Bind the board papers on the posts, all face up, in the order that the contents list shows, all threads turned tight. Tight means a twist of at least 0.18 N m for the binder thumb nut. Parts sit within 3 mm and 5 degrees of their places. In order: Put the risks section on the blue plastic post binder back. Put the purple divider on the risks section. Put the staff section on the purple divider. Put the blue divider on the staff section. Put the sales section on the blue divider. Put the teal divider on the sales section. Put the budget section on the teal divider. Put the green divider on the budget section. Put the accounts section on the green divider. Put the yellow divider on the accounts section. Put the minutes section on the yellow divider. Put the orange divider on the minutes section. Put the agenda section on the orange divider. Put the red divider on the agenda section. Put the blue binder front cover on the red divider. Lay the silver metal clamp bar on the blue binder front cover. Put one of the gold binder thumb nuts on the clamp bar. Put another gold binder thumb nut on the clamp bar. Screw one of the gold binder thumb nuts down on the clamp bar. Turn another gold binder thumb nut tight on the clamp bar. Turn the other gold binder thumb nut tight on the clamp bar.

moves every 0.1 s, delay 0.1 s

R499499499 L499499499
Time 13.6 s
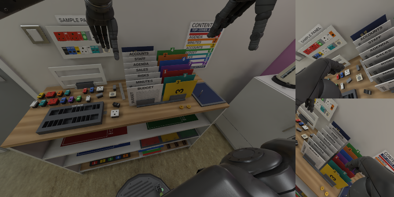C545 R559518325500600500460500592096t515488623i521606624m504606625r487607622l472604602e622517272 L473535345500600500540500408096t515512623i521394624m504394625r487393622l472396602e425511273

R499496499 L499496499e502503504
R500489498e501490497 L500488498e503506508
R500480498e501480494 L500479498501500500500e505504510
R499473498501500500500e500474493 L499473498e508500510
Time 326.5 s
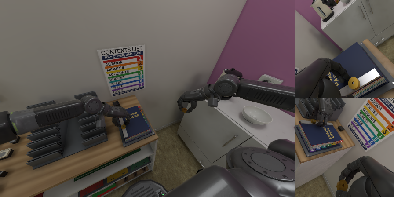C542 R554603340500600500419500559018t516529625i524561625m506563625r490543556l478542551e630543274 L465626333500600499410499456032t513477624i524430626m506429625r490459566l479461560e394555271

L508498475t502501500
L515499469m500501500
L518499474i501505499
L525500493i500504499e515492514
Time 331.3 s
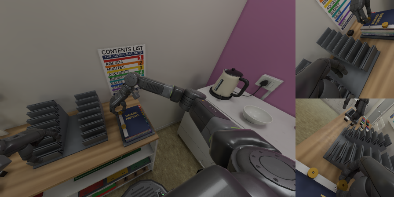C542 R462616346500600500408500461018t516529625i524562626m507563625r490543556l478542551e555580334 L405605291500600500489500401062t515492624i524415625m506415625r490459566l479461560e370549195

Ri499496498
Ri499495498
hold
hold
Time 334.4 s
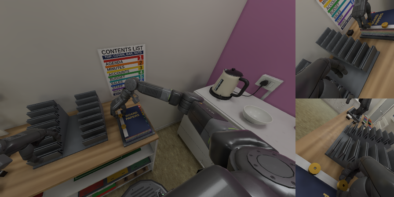C542 R462624347500600500408500460019t515529625i524562625m506563625r490543556l478542551e555584333 L405605291500600500489500401062t515492624i524415625m506415625r490459566l479461560e370549195

hold
R502500499i499494498
Rm500492497
Rt501514496
hold
Rt501515496
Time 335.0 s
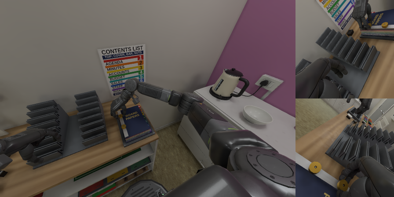C542 R462625347500600500408500460018t514530625i524562625m506564625r490543556l478542551e555584332 L405605291500600500489500401062t515492624i524415625m506415625r490459566l479461560e370549195

R501499499500501500500m500491496
R501499499500507500500
R501499499500516500500e512498500
R501499499500527500500
R501499499500535500500
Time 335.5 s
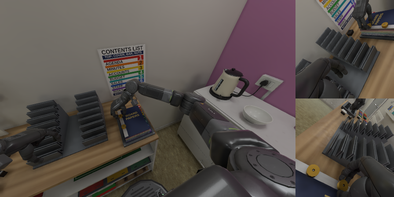C542 R462625347500600500404500474018t514530625i524562625m506564625r490543556l478542551e556584332 L405605291500600500489500401062t515492624i524415625m506415625r490459566l479461560e370549195

R501499499500538501500
R501499500500539501500t503516495
R501499500500540500500
R501499500500539500500
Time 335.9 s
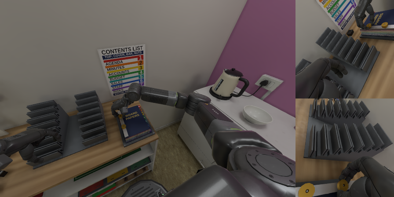C542 R462625347500600500403500526018t514530625i524562625m506564625r490543556l478542551e562585332 L405605291500600500489500401062t515492624i524415625m506415625r490459566l479461560e370549196

R501499500500539500500
R501499500500540500500
R501499500500540500500
R501499500500539500500
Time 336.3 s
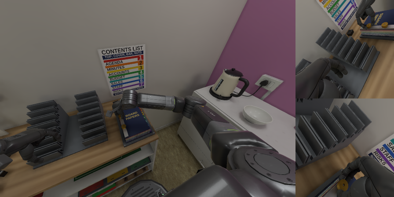C542 R462625347500600500430500572018t514530624i524562625m506564625r490543556l478542551e559588331 L405605291500600500489500401062t515492624i524415625m506415625r490459566l479461560e370549196

R501499500500539500500
R501499500500539500500e466505496
R501499500500539500500
R501499500500539500500
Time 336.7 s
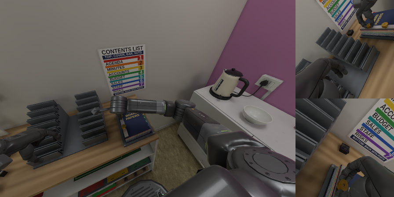C542 R462625347500600500477500597018t515530624i524562625m506564625r490543556l478542551e547592329 L405605291500600500489500401062t515492624i524415625m506415625r490459566l479461560e370549196

R501499500500539500500t503515496i498493498e464498494
R501499500500539499500e466481501
R500499500500538499500e469457510
R501499500500539500500e469446511
